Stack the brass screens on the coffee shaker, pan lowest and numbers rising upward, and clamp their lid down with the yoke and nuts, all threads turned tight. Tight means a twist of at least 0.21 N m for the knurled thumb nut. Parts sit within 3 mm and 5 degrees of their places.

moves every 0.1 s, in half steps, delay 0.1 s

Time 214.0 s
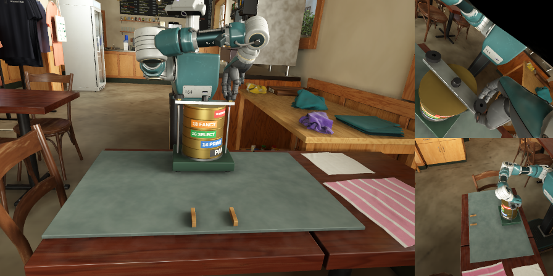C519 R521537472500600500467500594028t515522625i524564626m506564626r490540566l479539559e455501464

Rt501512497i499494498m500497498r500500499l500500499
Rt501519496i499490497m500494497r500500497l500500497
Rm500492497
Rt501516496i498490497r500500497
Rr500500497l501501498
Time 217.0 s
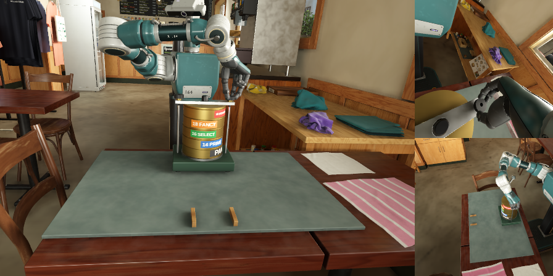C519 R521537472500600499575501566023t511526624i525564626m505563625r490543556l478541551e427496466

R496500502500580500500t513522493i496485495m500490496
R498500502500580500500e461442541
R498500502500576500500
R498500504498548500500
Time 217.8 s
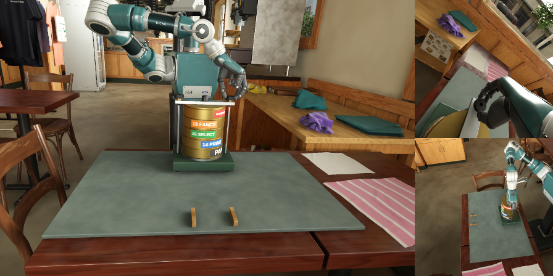C519 R521537471500600500600500501023t511527624i525565626m506563625r490543556l478541551e416481477

hold
R498500504500524502500
R498500504500544502500e503446534
R498500504498554500500
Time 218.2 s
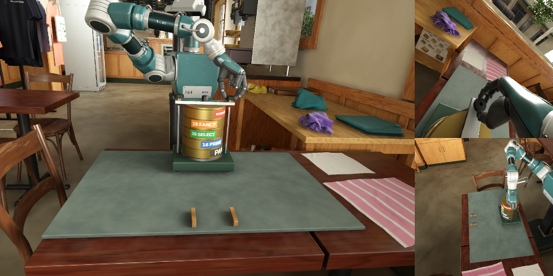C519 R521537471500600501599500487023t512527624i525565626m506563625r490543556l478541551e416476480

R498500504498552500500
R498498502500534502500
hold
hold
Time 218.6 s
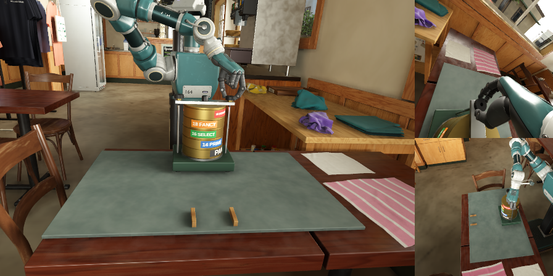C519 R521537472500600501593501464023t518527624i525565626m506564625r490543556l478541551e418468486

R498500500498524500500
R498500500498544500500t507521494m500488495
R498498500498554502500e529462531
R498498500500552502500e526484511
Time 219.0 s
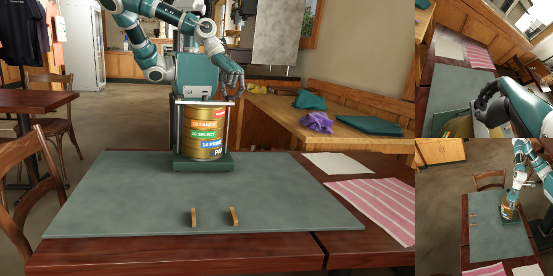C519 R521537472500600501585500447024t517526624i525565626m506565625r490543556l478541551e421463490

R498500498500534502500
hold
R496498498498506502500
R494498498t501520493
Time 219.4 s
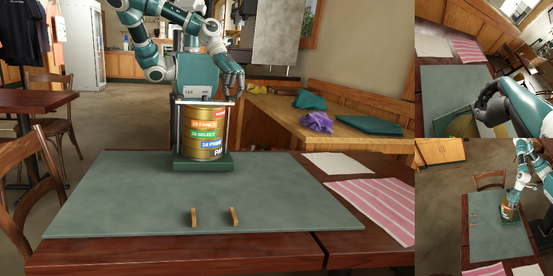C519 R522537472500600501573501432022t522527624i525563625m506565625r490543556l478541551e425460491

hold
R494498498498506500500t500524492i496484495m499485494
R494498498498524500500t500528489i496482493m499483492
R494498498500540502500t500529489e528482515
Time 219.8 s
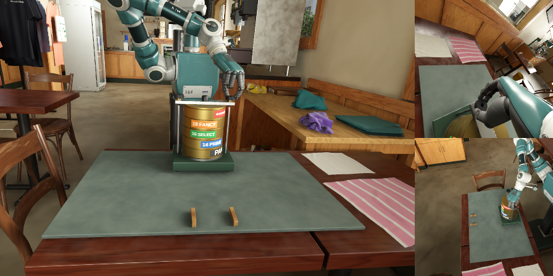C519 R522537472501600501571500430022t520527624i525563626m506565625r490543556l478541551e425460492

R494498496498530502500
R492498494498514502500t504529489m500481491
hold
hold
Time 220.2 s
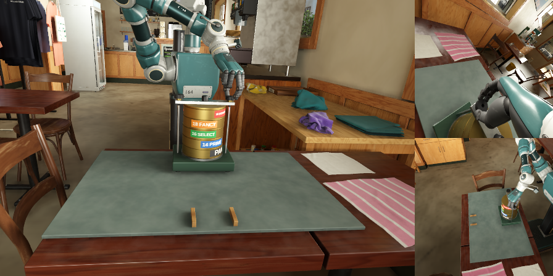C519 R522537472500600501559500419023t517526624i525562625m508565625r490543556l478541551e429457494

Rt504523492i497488495m498486494
Rt501508498i499496498m499495498
Rt499500500i500500499m499501500
Rt499499500i500501500m500501500
Rt499499500i500501500m500502500
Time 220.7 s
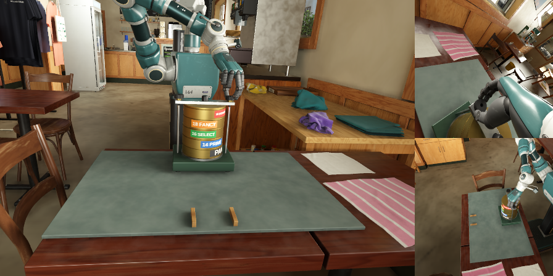C519 R521537472500600500558500419026t518524625i525564625m507566625r490543556l478541551e429457494

Rt499499500i499500500m500503500
Rt499496500i499505500m500506500r500499501l500499501
Rt498492500i499509500m500508500r500499502l500499504
Rt498494500i499510500r500498506l500499503
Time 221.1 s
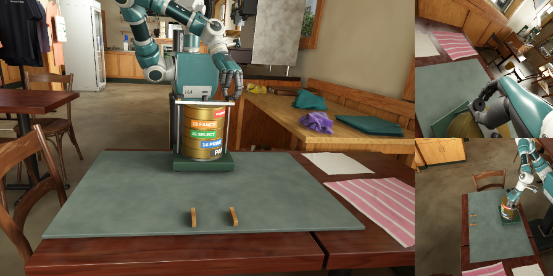C519 R521537471500600500558500418033t517521625i525569625m507570625r490543556l478541552e429457494

Rt499498500i499506500r500499504l501499506
Rt499501500i499501500m499501500r500499506
Rm499500500r500499505l501499504
R502500504500494500500l500500502
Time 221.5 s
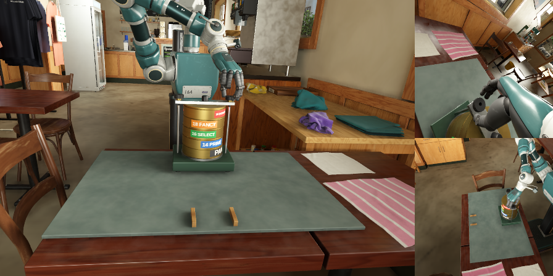C519 R521537471500600500558501418043t515518625i524576625m507575625r490541563l479539558e429457494

R502500504502460500500t500501500r500500502l500500501e459544459
R502502506502422500500r500500501l500500501e426602412
R500502500502406500500e427644394
R502502500500404500500e452656405
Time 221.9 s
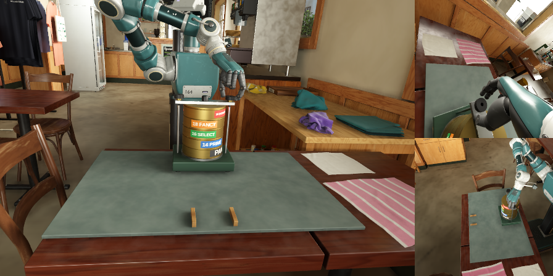C519 R521537472499600501584501446042t515519625i523575625m506575625r490540566l479539559e421467485

R504502504500404500500e482656420
R504500506500400500500e512650432
R502500504502406500500
R502500502502442500500
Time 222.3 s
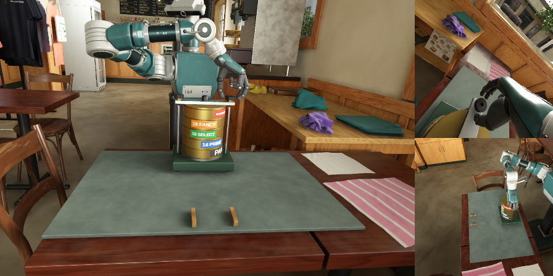C519 R521537472499600499599501514042t515519625i523575625m506575625r490540566l479539560e417499468

R502500504
hold
hold
hold
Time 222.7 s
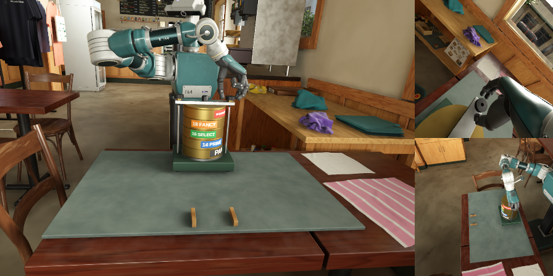C519 R521537472499600500595501530042t515519625i523575625m506575625r490540566l479539560e420505465

hold
hold
R502500502
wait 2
Rt500501500i500499500m500499500
R502500504t500505500i500495500m500495500
Rt500506500
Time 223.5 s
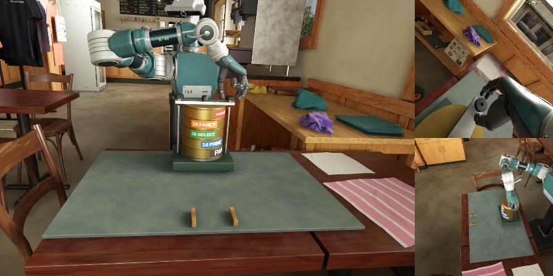C519 R521537471499600500595501530041t515519625i523575625m506575625r490540566l479539560e420505465

Ri500495500m500495500
Rt500505500i500495500m500495500
Rt500505500i500495500m500495500
Rt500500499i500495500m500495500
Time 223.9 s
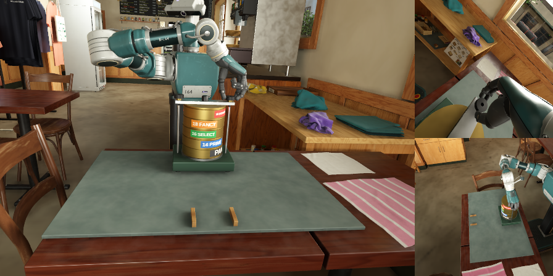C519 R521537472499600500595501530029t515524625i523568626m506568626r490540566l479539560e420505465

Ri500499500m500497500
Rt501515496i499494498m500494497r500500499l500500499
R500500504t502528492i499489496m500490495r500500497l501500497
Rt504535487i498484494m499486493
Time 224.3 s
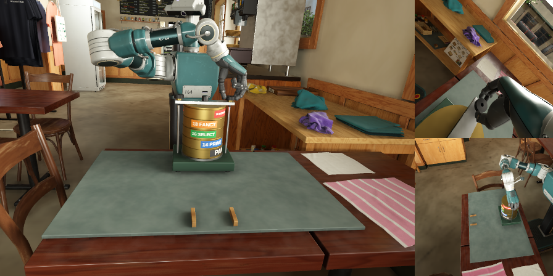C519 R521537472499600500595501530026t515525624i523566625m506566625r490540565l478539559e420505465

Rt504533488i498484495r500500497
Rm499485494r500500497l501500497
Rt504529490i498486496m500487495
Rt505532488i498484495m500486494r500500497
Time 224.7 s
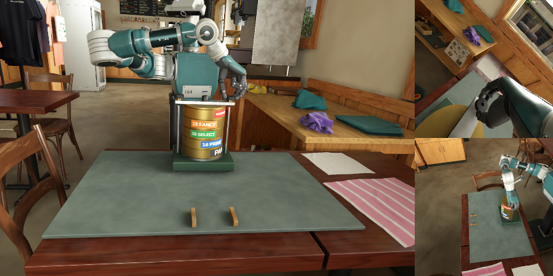C519 R521538472499600500595501530024t514527624i524566625m505566625r490540562l479539556e420505465

R502498502500516500500t505528490i498486496m500488495r500500497l500500498
R502500502500540500500t505525492i498488497m500489496l500500498
R500500502498556500500t506528490i498487496m500488495r500501497l500500498
R502498502498560500500t507531488i498486495m500486494l500501498
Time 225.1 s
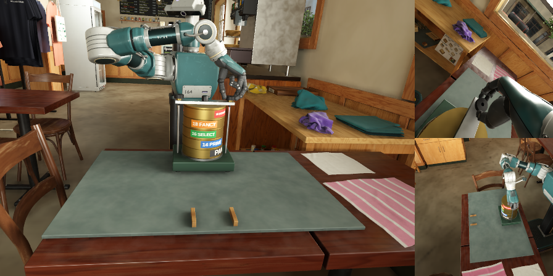C519 R521537472499600500599501511024t513527624i524565625m505566625r491540559l479539553e418503466

R502498500500546500500t508532488i498485495m500484494
R502498500500522498500m500484493r499501499
Rt512531488l500501499
R500498498498502500500t513532488r499502499
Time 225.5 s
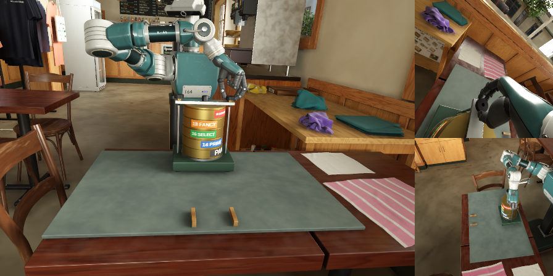C519 R521537472500600501599500486022t510528624i525563625m506566625r490541556l479541551e416498468

hold
hold
R502500500500516502500
R502500500500538502500t514532487i496486495l500501500
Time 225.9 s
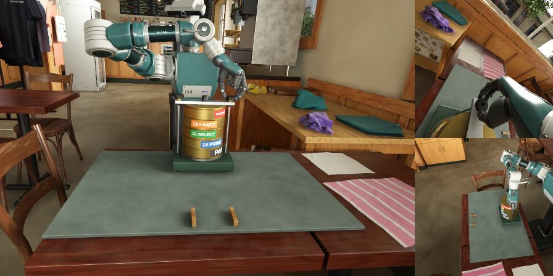C519 R521537472500600500599500485022t510528624i525563625m506566625r490543556l478541551e416498468

R500498500500540500500
hold
Rt516532487m499483493
hold
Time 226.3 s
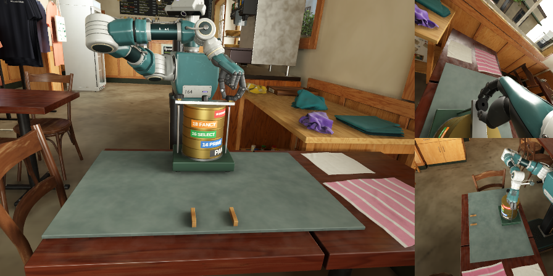C519 R521537472500600501594500466022t510528624i525563625m507567625r490543556l478542551e416495469

hold
R500498498498522502500t515534485i496484494m499482492
R500500498498552502500
R500498500498552500500e518460512
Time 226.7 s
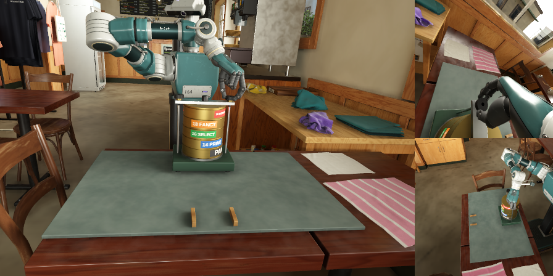C519 R521537472500600501587501451023t513528624i525564625m507567625r490543556l478542551e418492470

R500498498498530500500
Rt515534485
hold
hold
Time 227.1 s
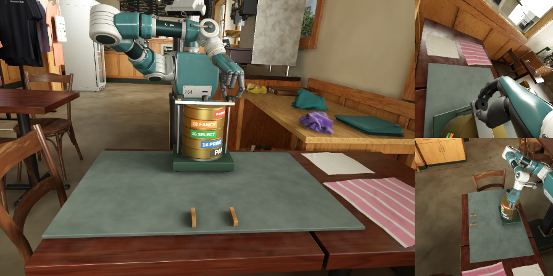C519 R521537472500600500581500441023t514528624i525564625m507567625r490543556l478542551e419488471

R500498500500520502500
R500498500500548502500
R500498500500566502500
R498498500498570500500i495482493
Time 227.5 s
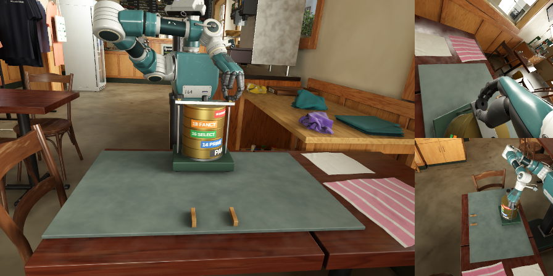C519 R521538472500600501567501426023t515528624i525564625m507567625r490543556l478542551e422486472

R498498500498554500500e542464513
hold
R496498498500510502500
R490498500500504502500t490522490i498487495m499484493
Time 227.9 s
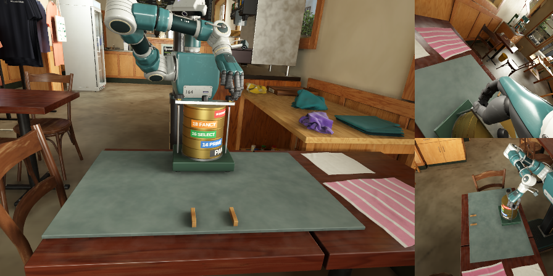C519 R523538472501600501542500409000t531548617i523560624m506564624r490543556l478542551e430479474

R488496508t492506499i499488496m499486494
Rt492500501i500491497m500491496r500500501l500499501
Rt490483508i501501500m501503500r500499502l500500503
Rt489467510i501513501m501515502r500498506l501498507
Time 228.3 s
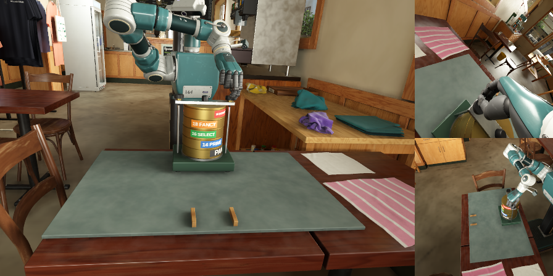C519 R521537470501600500541500409000t527556614i523561624m506559623r490543556l478542551e430479474

Rt489463510i501516501m500517502r500498509l501498507
Rt490459508i500515501m500516502
Rt490460505i500507500m500507501l501499503
Rt491461503i500501500m500502500
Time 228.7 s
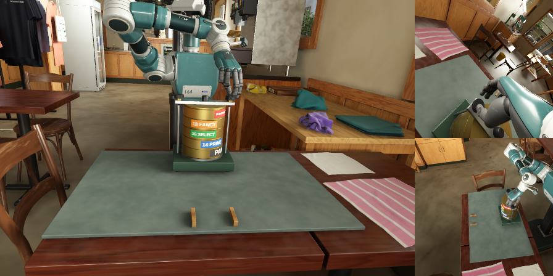C519 R521535471501600500540499409032t518531621i524578626m506578626r490540565l479539559e429478474

Rt491463501
Rt500496500
Rt503513501
Rt504517501
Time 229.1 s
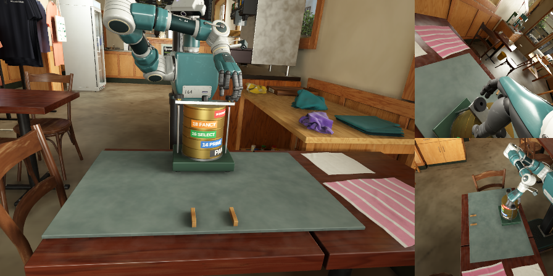C519 R521537472500600501541501409061t511501623i524577625m506578625r490540566l479539560e430479474

Rt503511500
hold
hold
hold
R502478504t500496500i500504500m500504500
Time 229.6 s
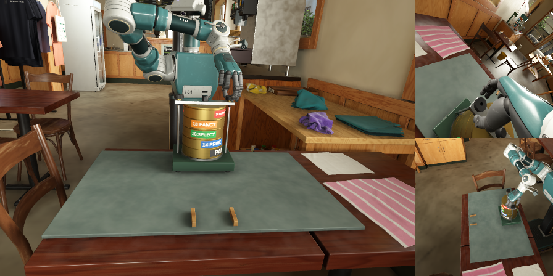C519 R521537472500600501541501409047t515516624i524577625m506578625r490540566l479539560e430479474

R502456504t500493500i500507500m500507500
R500442506m500506500
R498438510
R491430520e485472524
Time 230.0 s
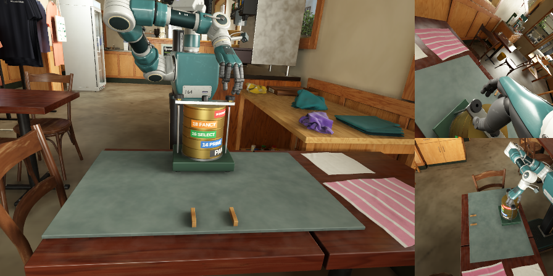C519 R521530472500600501541501409058t515511624i524583626m506584625r490540566l479539560e429476476

R483424532e481468530
R479422539e479470529
R479426541e481474528
R485442534e487480522
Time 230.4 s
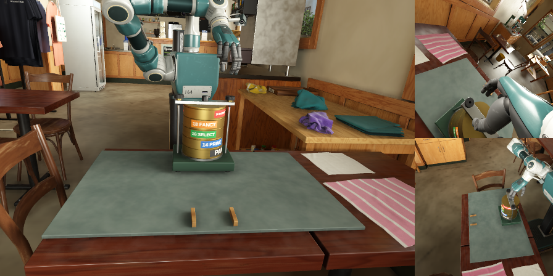C519 R517514477500600500541500409060t515509624i524584625m506584625r490540566l479539560e426470481

R489460524e492486514
R496480512e496494506
Re498500502
hold
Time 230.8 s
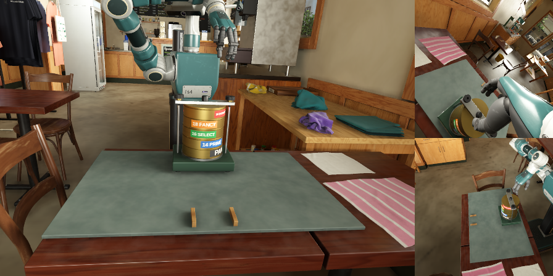C519 R514505482500600500541501409060t515509624i524584625m506584625r490540566l479539560e424466485

hold
hold
hold
R502498504
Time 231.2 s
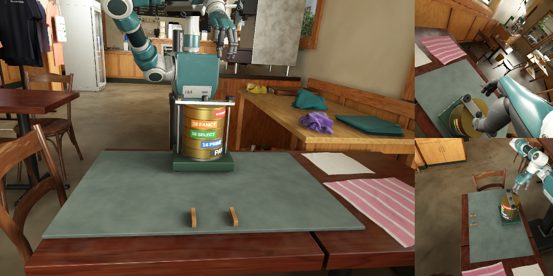C519 R514505482500600501541501409060t515509624i524584625m506584625r490540566l479539560e424467485

hold
hold
hold
hold
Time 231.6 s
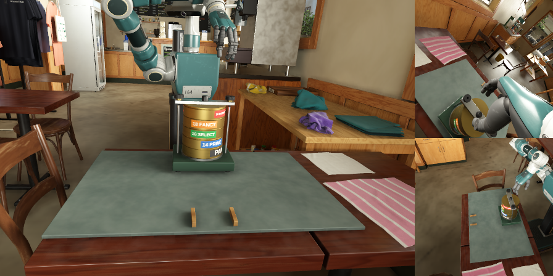C519 R514505482500600501541501409060t515509624i524584625m506584625r490540566l479539560e424466485

done
